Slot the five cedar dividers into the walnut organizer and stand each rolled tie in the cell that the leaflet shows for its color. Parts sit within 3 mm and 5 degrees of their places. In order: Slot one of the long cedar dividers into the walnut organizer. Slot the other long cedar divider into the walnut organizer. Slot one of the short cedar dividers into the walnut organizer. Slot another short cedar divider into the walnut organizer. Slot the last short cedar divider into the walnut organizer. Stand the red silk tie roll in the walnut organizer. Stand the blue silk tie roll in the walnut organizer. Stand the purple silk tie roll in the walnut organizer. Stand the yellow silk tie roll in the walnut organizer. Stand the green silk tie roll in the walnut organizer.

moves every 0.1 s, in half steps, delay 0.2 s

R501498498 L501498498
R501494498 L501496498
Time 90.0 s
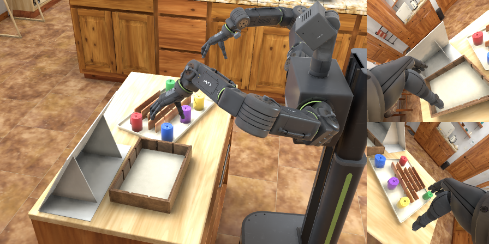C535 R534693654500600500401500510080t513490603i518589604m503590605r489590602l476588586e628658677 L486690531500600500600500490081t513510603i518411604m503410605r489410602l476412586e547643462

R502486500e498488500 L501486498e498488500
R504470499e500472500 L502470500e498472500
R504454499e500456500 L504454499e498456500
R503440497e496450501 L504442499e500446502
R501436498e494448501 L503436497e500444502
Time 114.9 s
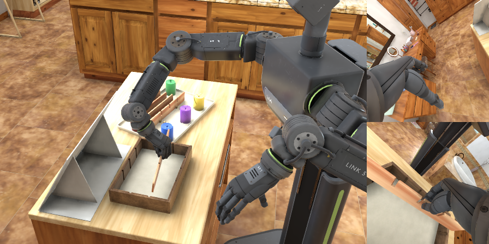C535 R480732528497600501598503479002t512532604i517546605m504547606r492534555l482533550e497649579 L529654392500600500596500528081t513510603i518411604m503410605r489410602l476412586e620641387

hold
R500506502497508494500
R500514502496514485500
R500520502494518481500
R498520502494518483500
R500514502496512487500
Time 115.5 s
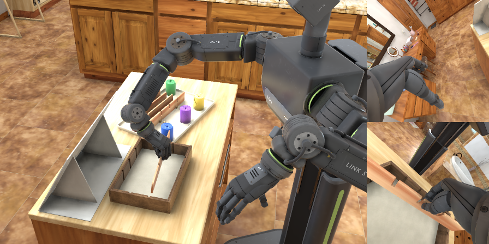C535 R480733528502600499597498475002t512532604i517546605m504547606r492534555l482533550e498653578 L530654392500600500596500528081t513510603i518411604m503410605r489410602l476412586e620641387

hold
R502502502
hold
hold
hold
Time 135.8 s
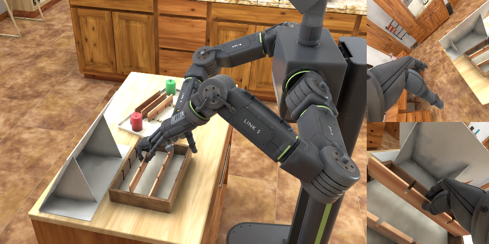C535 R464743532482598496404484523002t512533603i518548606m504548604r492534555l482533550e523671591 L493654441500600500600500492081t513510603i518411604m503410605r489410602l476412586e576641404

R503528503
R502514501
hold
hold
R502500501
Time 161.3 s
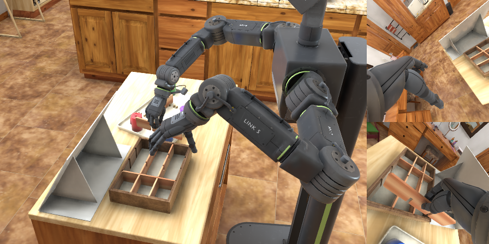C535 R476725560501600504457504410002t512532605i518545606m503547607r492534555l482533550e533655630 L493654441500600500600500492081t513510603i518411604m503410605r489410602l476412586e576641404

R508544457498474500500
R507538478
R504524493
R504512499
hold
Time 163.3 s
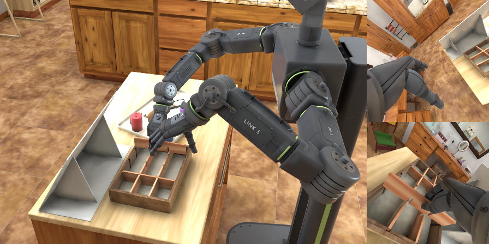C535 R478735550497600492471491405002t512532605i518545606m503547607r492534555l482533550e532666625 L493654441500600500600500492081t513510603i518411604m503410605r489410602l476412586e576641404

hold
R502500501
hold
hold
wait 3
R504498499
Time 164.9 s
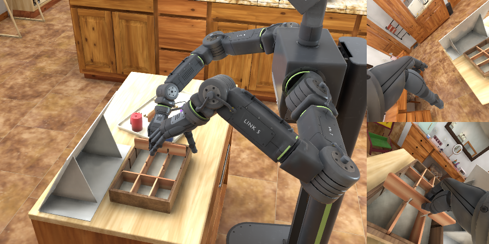C535 R478736550495599488470487405002t512532605i518545606m503547607r492534555l482533550e534668626 L493654441500600500600500492081t513510603i518411604m503410605r489410602l476412586e576641404

R500518502
R502512501
hold
hold
hold
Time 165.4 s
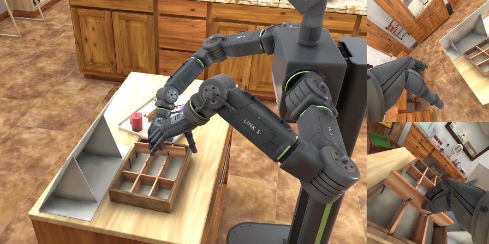C535 R478740549496599488470487405002t511532605i518545606m503547607r492534555l482533550e534671625 L493654441500600500600500492081t513510603i518411604m503410605r489410602l476412586e576641404

hold
R502492501499500506500
R502484501500500510500
R505478503499500515500
R505478503499500513500
R504486501500500508500
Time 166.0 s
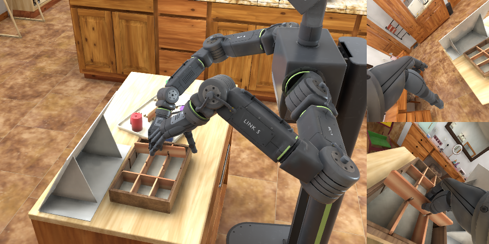C535 R478739549492599488471486405002t511532605i518545606m503547607r492534555l482533550e534669626 L493654441500600500600500492081t513510603i518411604m503410605r489410602l476412586e576641404

R502492501
hold
hold
hold
hold
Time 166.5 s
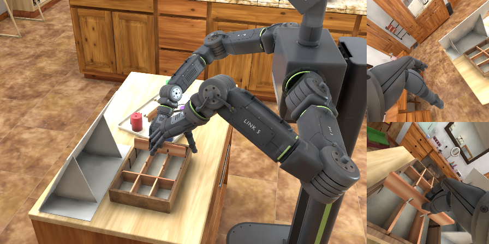C535 R478737550487598488471485405002t511532605i518545606m503547607r492534555l482533550e535668628 L493654441500600500600500492081t513510603i518411604m503410605r489410602l476412586e576641404

hold
R502498501501500498500
R500500502501502494500
R500506502
R502514501
R502518501e498508490
R502518501
hold
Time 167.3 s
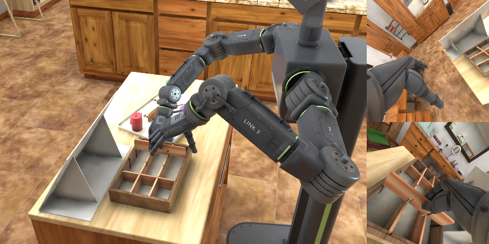C535 R478739550490599489470486406002t511532605i518545606m503547607r492534555l482533550e535669626 L493654441500600500600500492081t513510603i518411604m503410605r489410602l476412586e576641404

hold
hold
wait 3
R502502500
R502514500
R502530501
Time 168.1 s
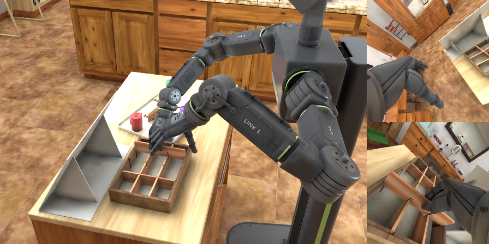C535 R478740550490599489470486406002t511532605i518545606m503547607r492534555l482533550e534670626 L493654441500600500600500492081t513510603i518411604m503410605r489410602l476412586e576641404

R502540501
R502542501
R502536501
R502528501
hold
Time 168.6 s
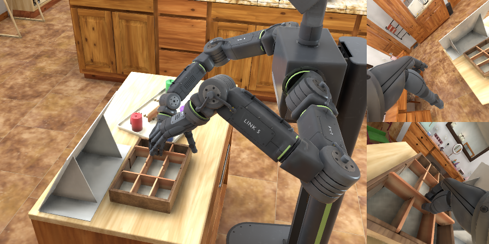C535 R478748550490599489470486406002t511532605i518545606m503547607r492534555l482533550e535675623 L493654441500600500600500492081t513510603i518411604m503410605r489410602l476412586e576641404

hold
R502502501
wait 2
Rt500501500i500500499m500500499
R502498501t500501500i500500501m500499500
R502478501t500499500i500501500m500501500
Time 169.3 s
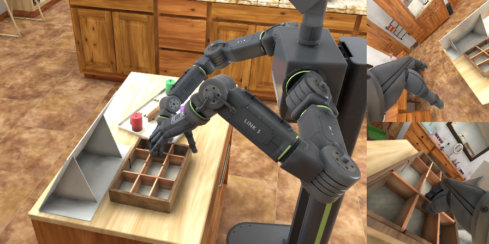C535 R478750550490599489470486406002t511531605i518546606m503547606r492534555l482533550e536676622 L493654441500600500600500492081t513510603i518411604m503410605r489410602l476412586e576641404

R501452504502502500500t500499500i500501500m500502500
R502420516502508500500t500498500i499502500m500502500e489436533
R500404533501518498500t500498500i499503500m499503500e495418546
R500418562501534498500t501495499i500507499m500506499
R498444587501548496500i502506499m501505499
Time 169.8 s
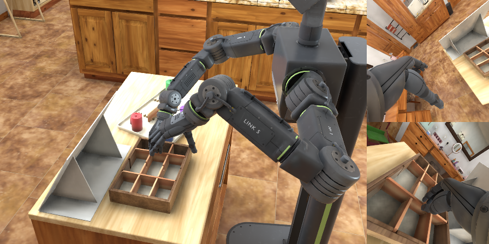C535 R478739552490599490466487407008t511528605i517548606m503550607r492534555l482533550e535668627 L493654441500600500600500492081t513510603i518411604m503410605r489410602l476412586e576641404

R498472603501558496500m502503499
R497488610501562496500t501499500i502501500
R496494612501562496500m501500500
R494496612501562496500
R494498614501564496500
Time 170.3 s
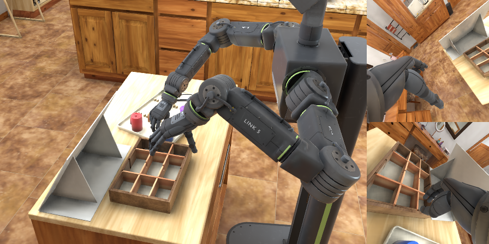C535 R477732572490599495432490427017t512525604i520554605m505554605r492534555l482533550e543660640 L493654441500600500600500492081t513510603i518411604m503410605r489410602l476412586e576641404

R494500614501564496500
R494500614501564496500
R494500614501564496500
R494500614501564496500
R494498614501562496500e529498518
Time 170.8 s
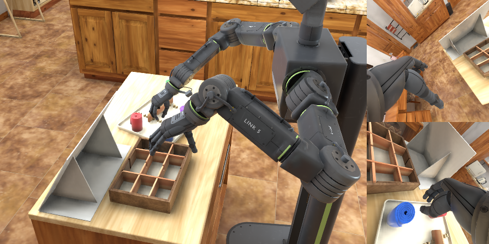C535 R475732596493600500407493465017t512525604i520554605m505554606r492534555l482533550e555662648 L493654441500600500600500492081t513510603i518411604m503410605r489410602l476412586e576641404

R494498614499562496500e522494515
R496500612499562494500e517492512
R494500612499564494500
R494498612499564496500
R495502610497560497500
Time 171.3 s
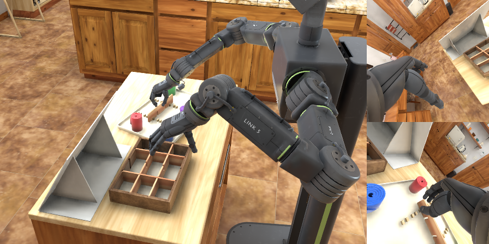C535 R474732620497600501401497510017t512525604i520554605m505554606r492534555l482533550e560662652 L493654441500600500600500492081t513510603i518411604m503410605r489410602l476412586e576641404

R497508601497556497500
R497522585498546499500
R497534566500538498500
R499540541500524498500
R501536522
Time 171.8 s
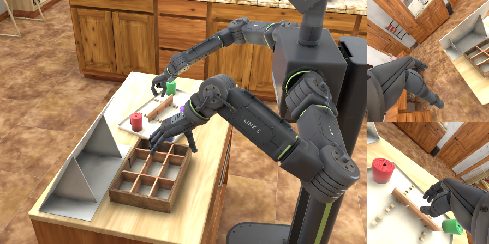C535 R473735640500600500411500546017t512525604i520554605m505554606r492534555l482533550e561663652 L493654441500600500600500492081t513510603i518411604m503410605r489410602l476412586e576641404

R502524510502506500500
hold
hold
hold
hold
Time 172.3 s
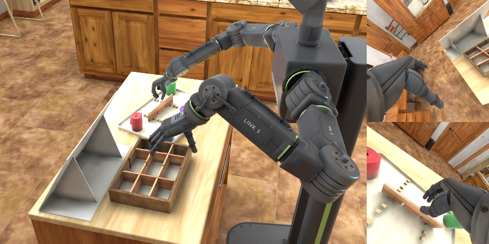C535 R472740643500600500415500552017t512525604i520554605m505554606r492534555l482533550e559665650 L493654441500600500600500492081t513510603i518411604m503410605r489410602l476412586e576641404

Rt500496500i498494500m499493500
hold
Ri499494500
Ri499496500
hold
hold
